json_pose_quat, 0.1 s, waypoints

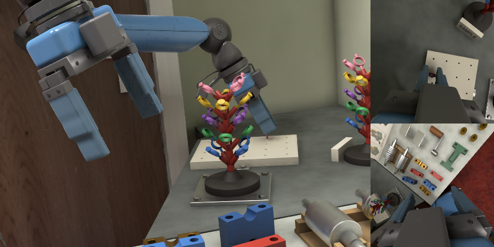R 433 -205 213, 34 1 -94, -46 -87 -18, 94. L 630 370 46, 43 -5 -90, -12 -99 0, 22. Base. Camera 548 -781 350, -8 97 -24, 99 5 -11
{"right": {"position": [0.433, -0.205, 0.213], "rotation": [0.051, -0.952, 0.253, -0.166], "gripper": 0.094}, "left": {"position": [0.630, 0.370, 0.046], "rotation": [0.013, 0.973, -0.057, 0.224], "gripper": 0.022}, "base": [0.000, 0.000, 0.000]}

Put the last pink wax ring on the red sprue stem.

{"left": {"position": [0.624, 0.361, 0.081], "gripper": 0.021}, "base": [0.000, -0.001, 0.000]}
